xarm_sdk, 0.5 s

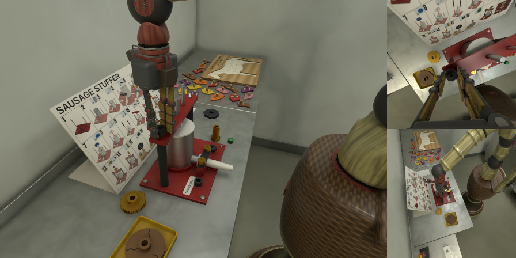R 514 271 229, -1 0 -100, -11 -99 0, 30. Camera 185 618 560, 45 -68 -58, -83 -56 2
arm.set_servo_cartesian([513.5, 271.3, 228.9, 180.0, 0.4, -6.6])
arm.set_gripper_position(193)

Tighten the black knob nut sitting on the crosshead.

arm.set_servo_cartesian([512.7, 270.7, 228.8, 179.4, 0.2, -68.0])
arm.set_gripper_position(141)
